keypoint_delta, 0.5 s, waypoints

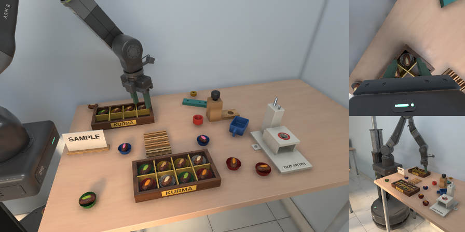R -137 438 710, 8 99 11, 83 0 -55, 53. Base. Camera 1286, -1 58 81, 100 2 0

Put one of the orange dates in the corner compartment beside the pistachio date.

R557479449493500493497501500 B500500500
